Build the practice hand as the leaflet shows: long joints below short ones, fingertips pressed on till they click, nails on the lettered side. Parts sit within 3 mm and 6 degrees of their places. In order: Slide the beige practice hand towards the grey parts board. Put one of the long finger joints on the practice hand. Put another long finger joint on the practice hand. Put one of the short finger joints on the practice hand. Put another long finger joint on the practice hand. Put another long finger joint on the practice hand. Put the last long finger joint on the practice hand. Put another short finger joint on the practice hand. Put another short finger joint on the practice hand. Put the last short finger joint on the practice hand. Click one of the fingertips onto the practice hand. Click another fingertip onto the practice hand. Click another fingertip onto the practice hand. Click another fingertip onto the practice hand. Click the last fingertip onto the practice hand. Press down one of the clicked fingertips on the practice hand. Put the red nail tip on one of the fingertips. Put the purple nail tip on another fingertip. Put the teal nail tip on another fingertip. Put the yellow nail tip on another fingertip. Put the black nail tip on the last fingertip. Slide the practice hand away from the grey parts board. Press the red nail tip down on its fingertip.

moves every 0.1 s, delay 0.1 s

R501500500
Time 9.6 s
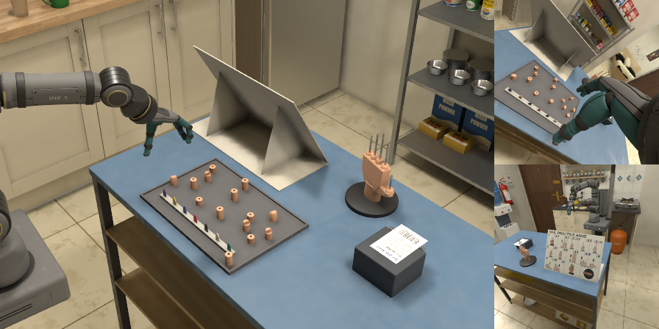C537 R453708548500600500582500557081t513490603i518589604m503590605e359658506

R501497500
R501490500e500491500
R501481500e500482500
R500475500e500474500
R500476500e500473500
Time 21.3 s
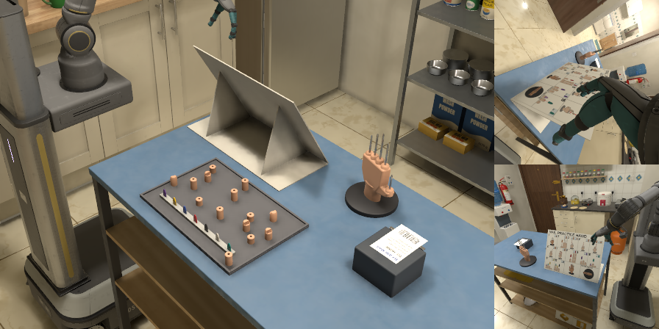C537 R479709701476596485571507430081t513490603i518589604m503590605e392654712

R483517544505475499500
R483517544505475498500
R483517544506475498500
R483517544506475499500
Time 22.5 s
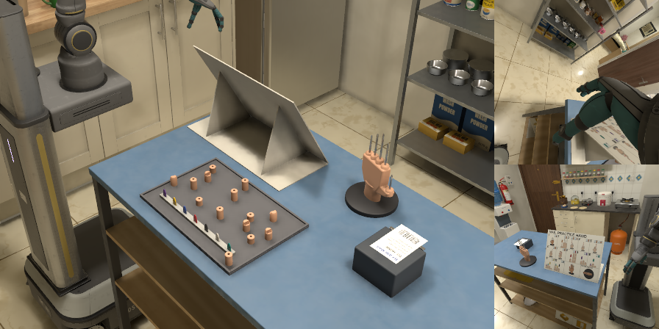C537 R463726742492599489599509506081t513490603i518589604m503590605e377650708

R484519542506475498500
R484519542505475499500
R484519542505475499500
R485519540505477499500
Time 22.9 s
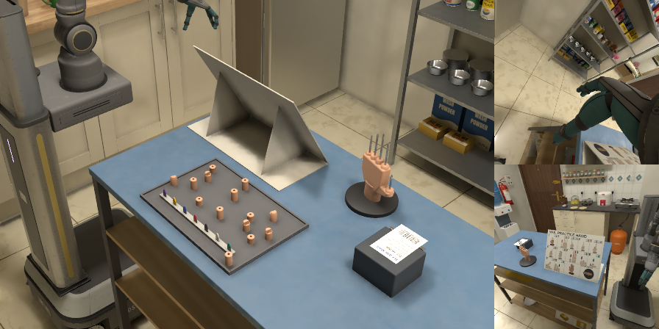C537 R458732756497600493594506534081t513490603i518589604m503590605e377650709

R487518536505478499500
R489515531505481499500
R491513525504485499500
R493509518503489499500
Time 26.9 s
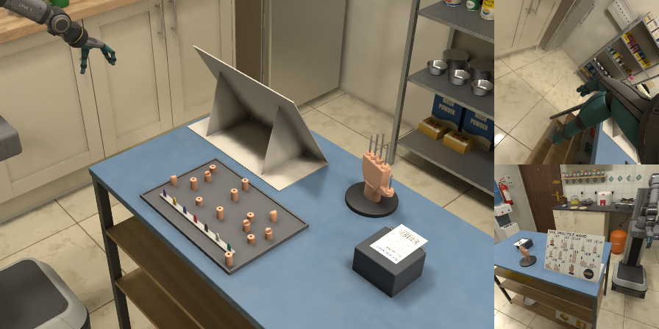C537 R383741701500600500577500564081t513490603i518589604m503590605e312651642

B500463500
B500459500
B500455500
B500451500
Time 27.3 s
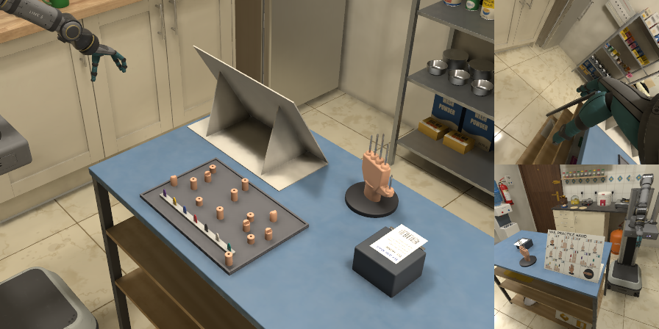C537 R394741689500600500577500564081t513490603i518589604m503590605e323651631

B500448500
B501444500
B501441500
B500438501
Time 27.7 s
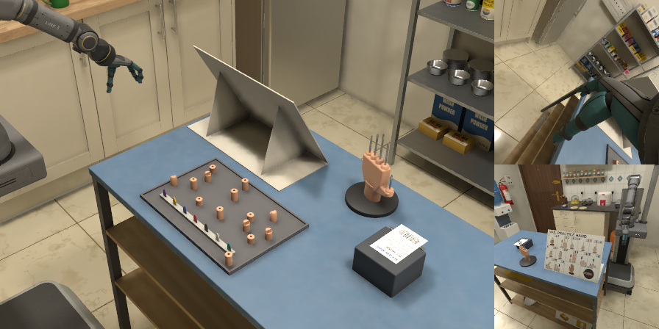C537 R409741671500600500577500564081t513490603i518589604m503590605e337651614

B500435501
B500433500
B500431500
B501429500
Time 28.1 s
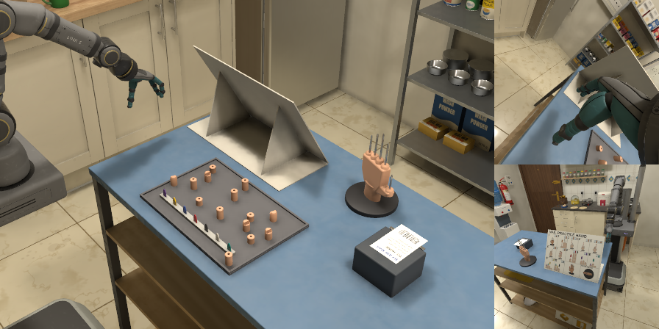C537 R427741650500600500577500564081t513490603i518589604m503590605e356651592

B501427500
B500426500
B500425500
B500425500
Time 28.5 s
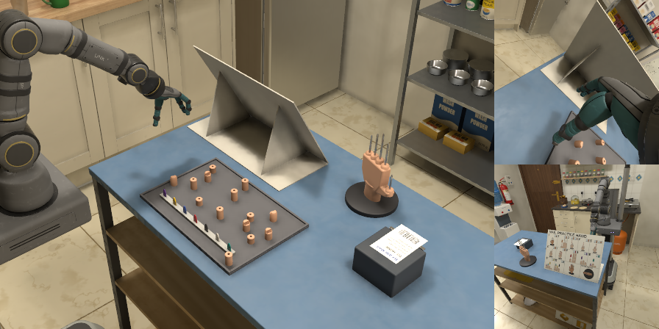C537 R448741625500600500577500564081t513490603i518589604m503590605e376651569

B501425500
B501425500
B500426500
B500427500
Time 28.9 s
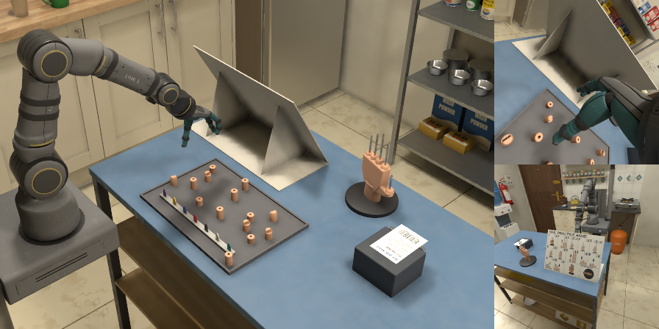C537 R470741601500600500577500564081t513490603i518589604m503590605e398651544

B500428500
B500429500
B501430501
B501433501
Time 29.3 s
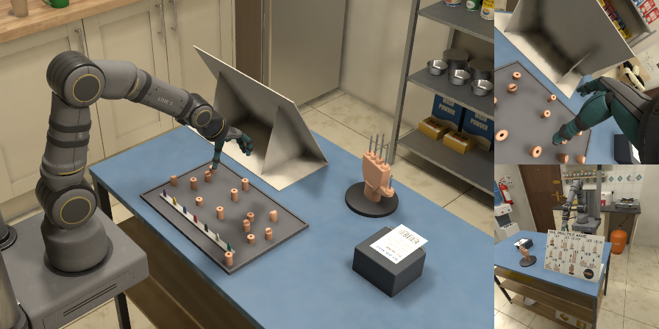C537 R490741577500600500577500564081t513490603i518589604m503590605e418651520

R501500500 B500436500
B500438500
B500441500
B501444500
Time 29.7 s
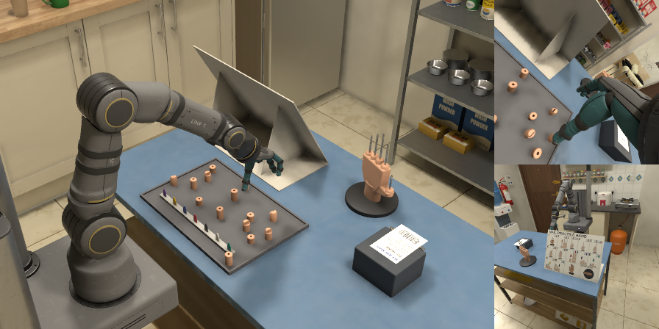C537 R508741556500600500576500565081t513490603i518589604m503590605e437651498

B501448500
B500452500
B500456500
B500459500
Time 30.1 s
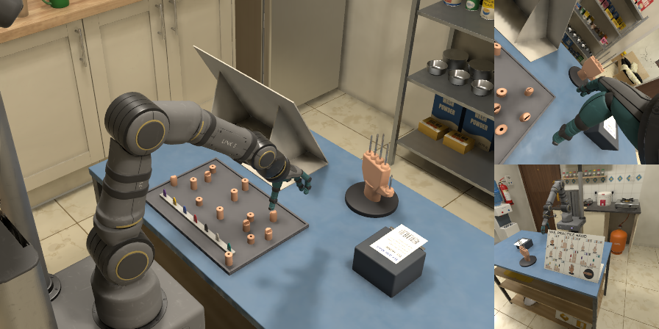C537 R523741539500600500576500564081t513490603i518589604m503590605e452651481

B500464500
B500468500
B500473500
B500478500
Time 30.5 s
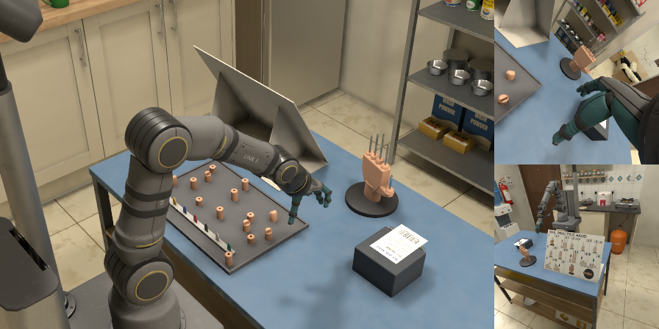C537 R533741528500600500576500564081t513490603i518589604m503590605e462651469

B500483500
B500487500
B500492500
hold
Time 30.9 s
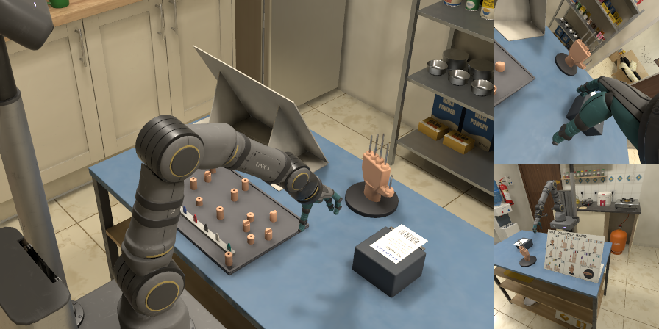C537 R537741522500600500576500564081t513490603i518589604m503590605e467651463

hold
hold
hold
hold
B504501500
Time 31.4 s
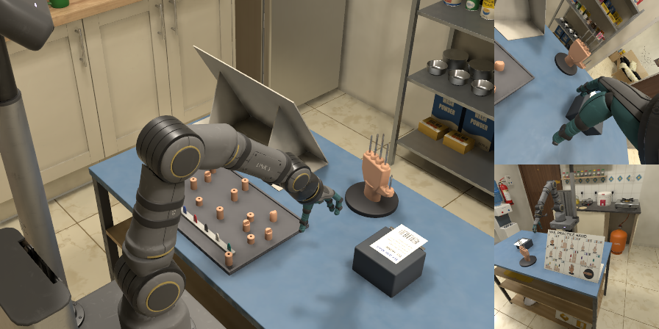C537 R537741522500600500576500564081t513490603i518589604m503590605e468651462

B512502499
B517503498
B513502499
hold
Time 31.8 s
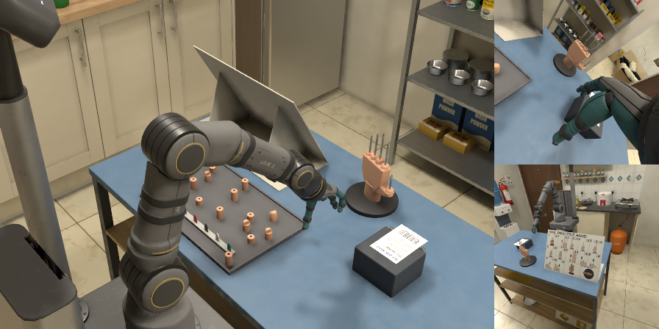C537 R540741525500600500577500564081t513490603i518589604m503590605e471651465

hold
hold
hold
hold
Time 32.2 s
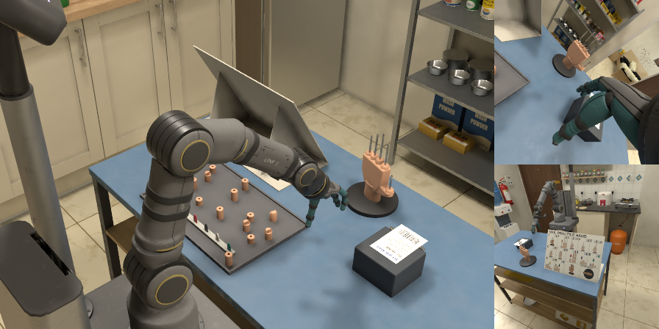C537 R541741526500600500577500564081t513490603i518589604m503590605e471651466

hold
Ri501500500
Rm501500500
Ri502500500m502500500
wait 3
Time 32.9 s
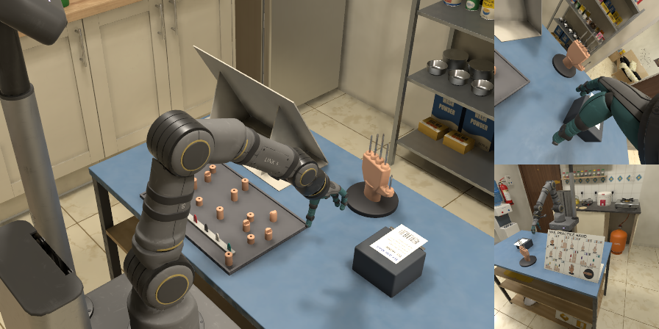C537 R541741526500600500577500564081t513490603i520589604m505590605e471651466

hold
R501500500i500499500
R503500501500498499500t500504501i500495501m500495500
R506501504499496497500
R511503508499492494500t500504501
R516505514498488491500m500498500
R522508520498482487500
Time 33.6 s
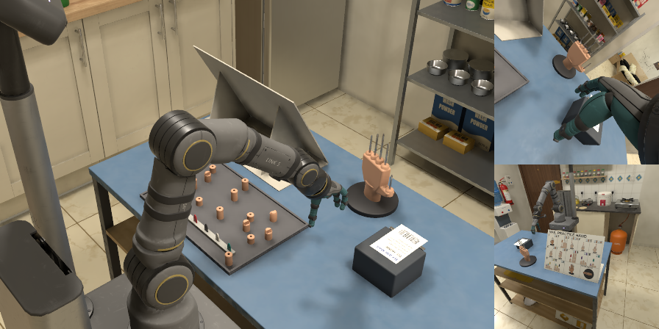C537 R542741527503600500574498567079t513493604i520584605m505585605e473651467

R527510526497478484500
R530512531497475481500
R530513534497473480500
R528514537497472479500
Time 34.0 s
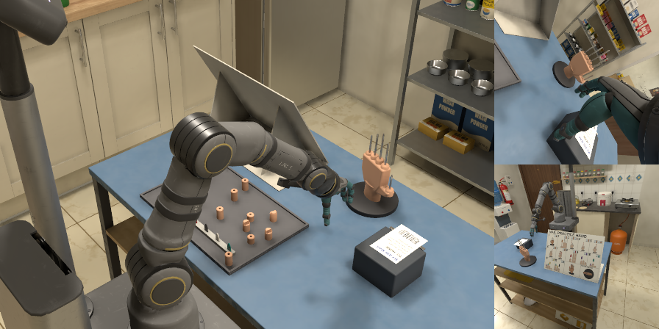C537 R550744534518598498557491582077t513494604i520584605m505584605e482655469

R526515538497471479500
R524516540497471479500
R523517541497471479500
R521518541497471479500
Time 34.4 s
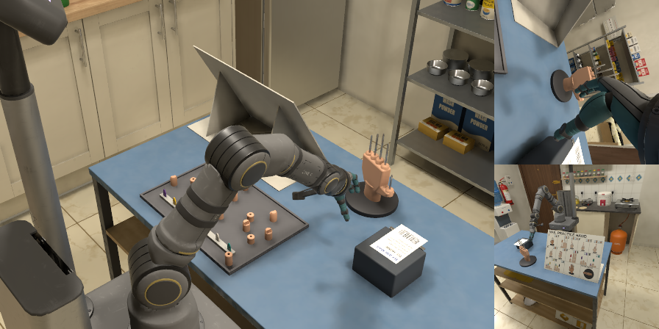C537 R559749546539592503527485595077t513494604i520584605m505584605e496663470

R518518542497471479500
R515518543497471479500
R513519543497472479500
R511518541497473480500
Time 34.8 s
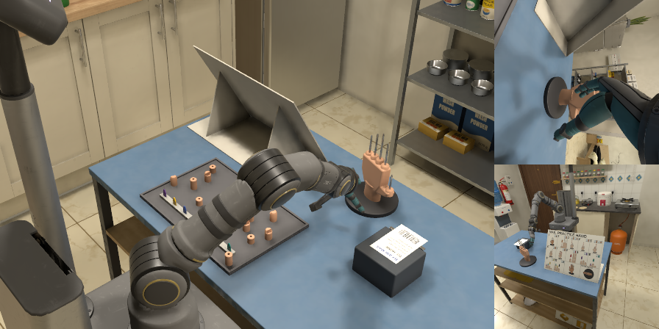C537 R566754560556582515492487599077t513494604i520584605m505584605e509675471

R509517537497476482500
R506515531498479484500
R504512525498483487500
R503509518499488490500
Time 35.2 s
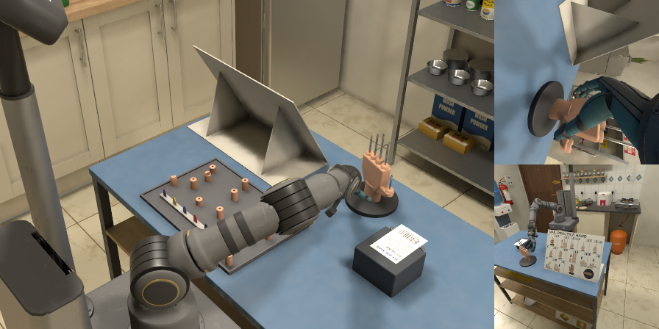C537 R569759573565570529464495593077t513494604i520584605m505584605e518692472

R502506512499492494500
R501503507
hold
R500500501500499499500
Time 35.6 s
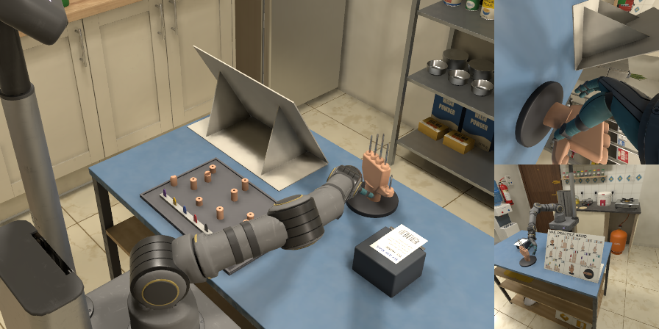C537 R570761578567565535454500589077t513494604i520584605m505584605e520700473

hold
hold
hold
hold
R503504501
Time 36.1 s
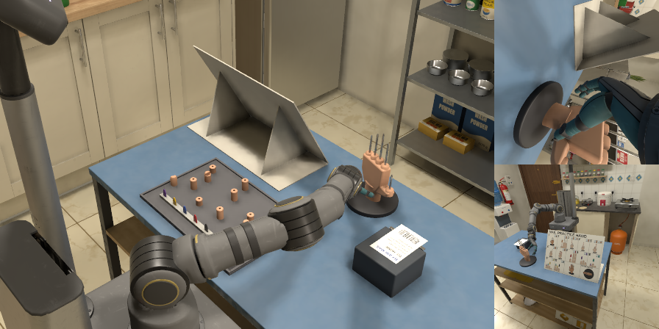C537 R570761578568564536453501588077t513494604i520584605m505584605e520701473

R506508503
R512513506
R516515508
R518517509
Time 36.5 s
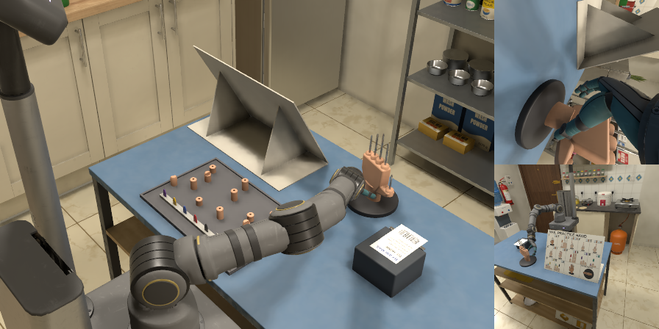C537 R572764579568565536453501588077t513494604i520584605m505584605e521704474

R517517509
R515515508
R512512506
R510509504
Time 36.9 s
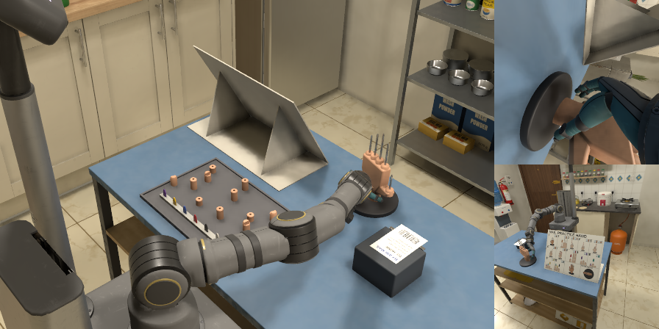C537 R577769582567565536453500588077t513494604i520584605m505584605e520714479

R507507502
hold
hold
hold
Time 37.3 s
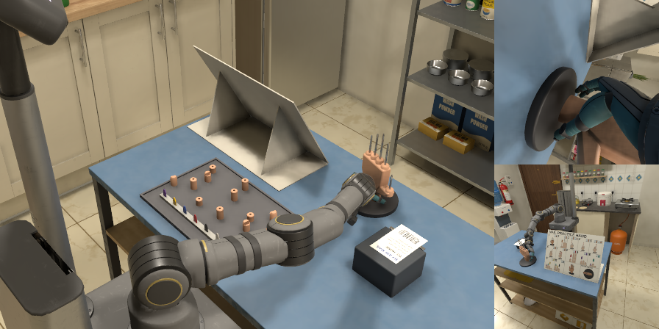C537 R579771583567565536453500588077t513494604i520584605m505584605e519719482

hold
Rt500503500i500497500m500497500
Rt500505500i500495500m500495500
Rt500505500i500494500m500495500
Rt500504500i501494500m500495500
Rt500504500i501493501m500495500
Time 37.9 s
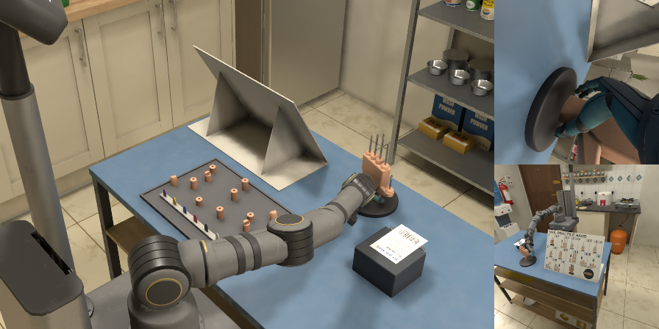C537 R579771583567564536453500588070t513499605i519582605m505580605e519719482

Rt500504500i501493501m500495500
R501500499500499500500t500504500i501492501m500495500
Rt500504500i501493501m500495500
Rt500504500i501494500m500495500
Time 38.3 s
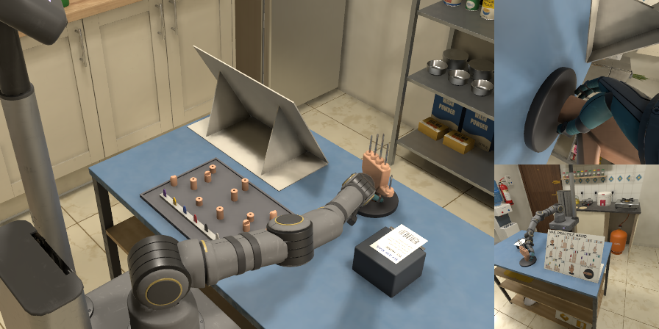C537 R579771583567564536453500588062t513503605i519580605m505574605e519719482

Rt500504500m500495500
Rt500499500i501494500m500495500
Ri501493501m501500500
Ri501492501
Rm500501500
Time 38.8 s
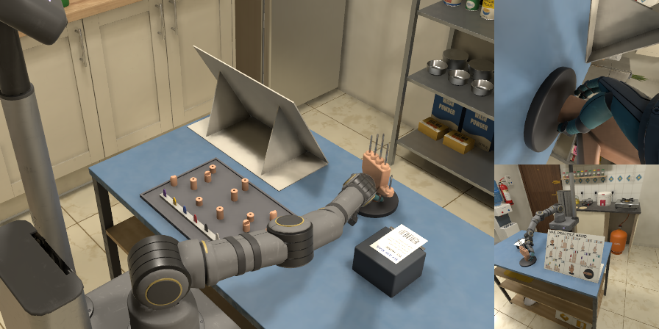C537 R579771583567564537452500588058t513504605i519578605m506570605e519720482

Ri501494500
R501501499
Ri501494500
Ri501493501
hold
hold
Ri501494500
Ri501495500
hold
Ri501494500
hold
hold
Ri501493501
hold
hold
Ri501494500
Ri501495500
hold
Ri501494500
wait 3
Ri501493501
hold
hold
Ri501495500
hold
Rt500506500i501497500m500497499
Rt500516499i500492500m500492498
Rt501525497i500487500m500488497
Rt501524497i500485500m500488498
R499501499t502525496i500484500m500485497
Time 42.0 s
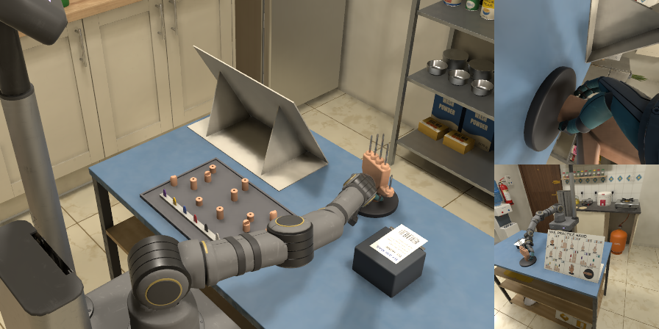C537 R580771583567564537452500588052t513507605i519576605m505569605e519720482

R497501498t501525495m499483496
R494500495i501489499
R491500492
R487500488
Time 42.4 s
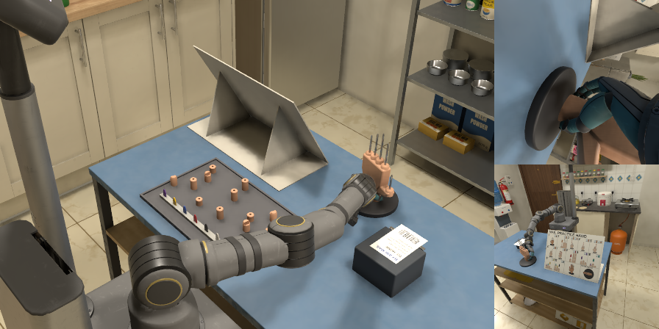C537 R580771583567564537452500588049t512509604i518571605m505569605e519719481

R483500484
R480500481
R478500479
R476500477
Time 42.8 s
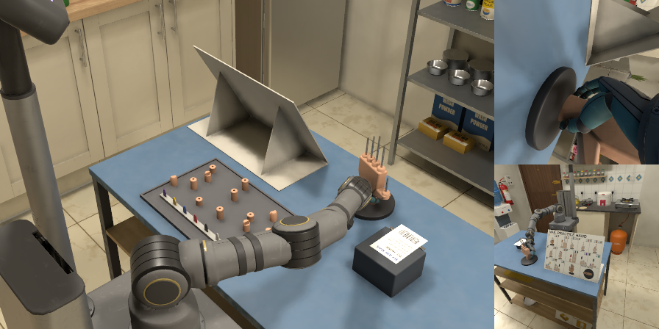C537 R576771580567564537452500588049t512509604i518571605m504570605e521714475

R475500475
R474500474
R474500473
R475500474
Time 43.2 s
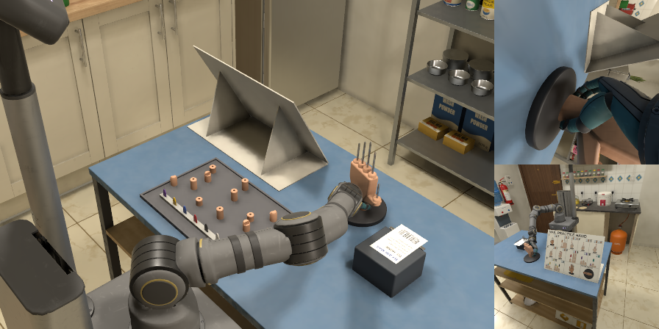C537 R570771573567564537452499588049t512509604i519571605m504570605e522706469

R476501475
R478501476
R479501478
R481501481
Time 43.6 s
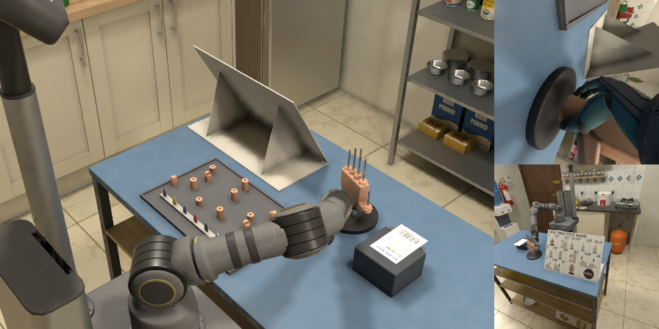C537 R563771566568564537452499588049t512509604i519571605m504570606e521697465

R483500483
R487500487
R489500489
hold
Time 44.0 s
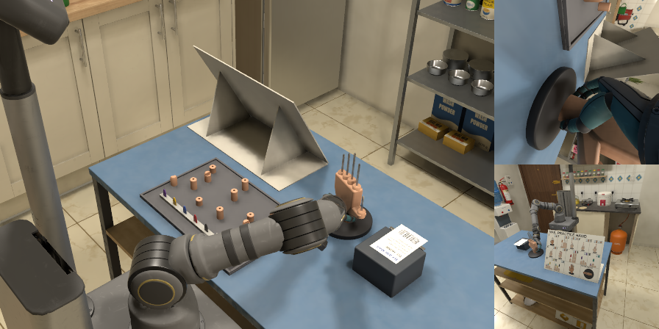C537 R559771562567564537452499588049t512509604i518571605m504570606e520693462

hold
R496500496499500500500
hold
hold
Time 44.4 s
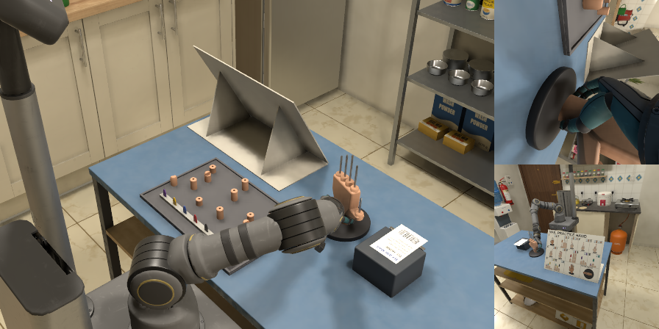C537 R558771561567564537452499588049t512509604i518571605m504570606e519692462

hold
Rt501512499i500494500m501490498
Rt500499500i500499500m500499500
R497500498i500501500m500501500
Rt500499500i500502500m500501500
Rt500498500i500502500m500501500
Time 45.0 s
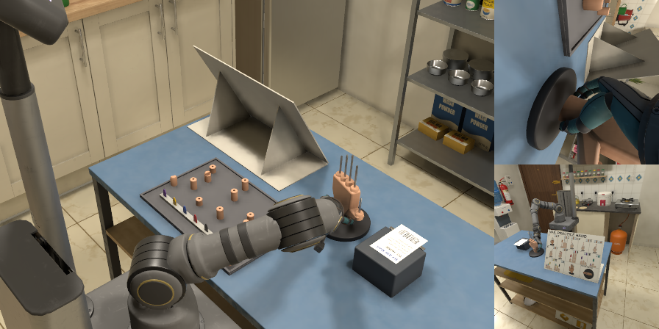C537 R557771560567564536453500588053t512507604i518573605m504572606e519691462

Rt500498500i500503500m500502500
Rt501491499i501509500m501507499
Rt501490500i502511500m501511499
Rt501492500i502510500m501508499
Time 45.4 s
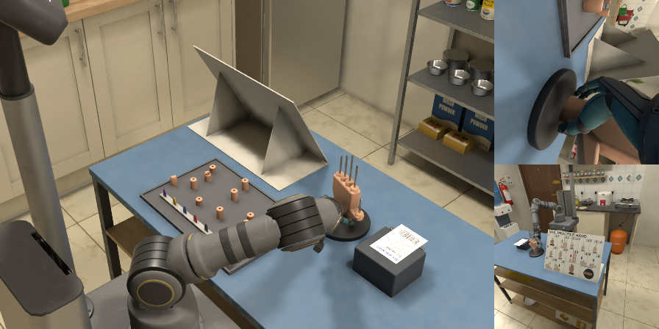C537 R557771560567564536452500588063t512502604i518579605m504577606e519691462

R500500500i502504500m501503500
R499499499i501499500m501499500
R497497498t500501500i500497500
R493493496t500501500m500499500
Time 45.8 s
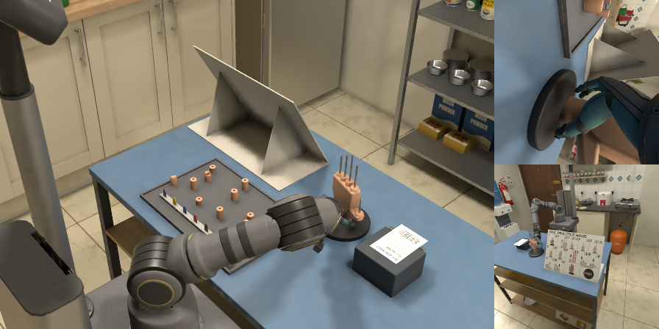C537 R557771560567564536452500588074t513497604i520584605m505582605e519691462

R488488493
R484485491i500499500
R482483490i500498500
R483484490
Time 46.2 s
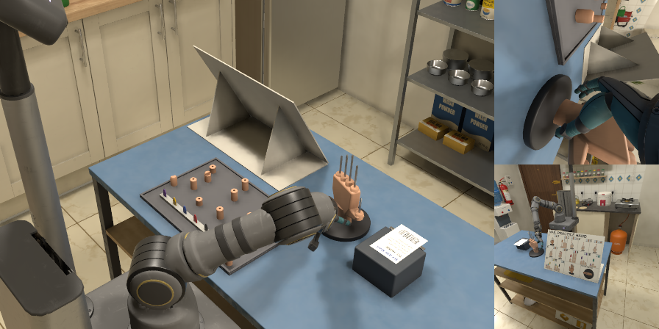C537 R553767558567564536452500588072t513498604i520582605m505582605e517686462

R486486492
R490490494
R494494497
hold
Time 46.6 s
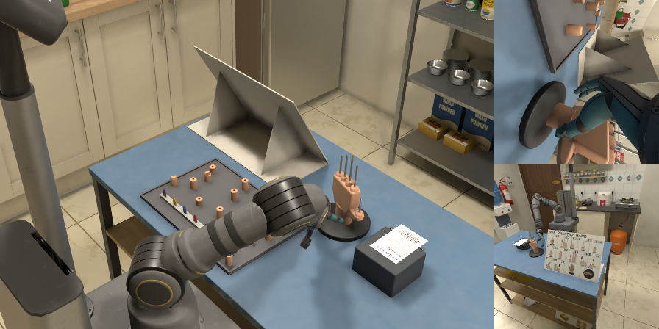C537 R549763556567564536452500588071t513498604i520581605m505582605e514680460

hold
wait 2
R498497501500500501500t500506500i500494500m500494500
R494495503499501503500t500512500i500488500m500489500
R487491506498503506500t500512500i500488500m500488500
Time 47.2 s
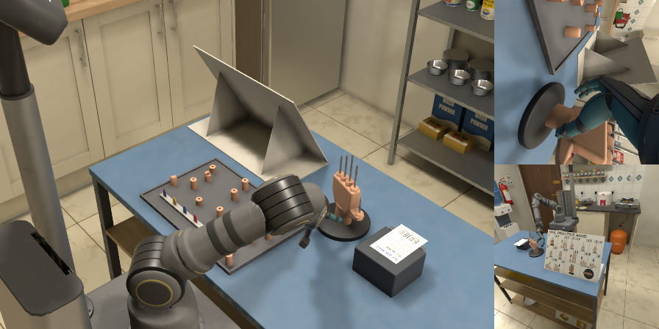C537 R548763555567564536452500588069t513499604i520580605m505580605e513679460

R479488510497505510500t500512500i500488500m500488500
R470485515496506514500t500511500i500489500m500488500
R462483518495508517500t500503500i500498500m500499500
R456483521494509519500t501510499i500495500m500496499
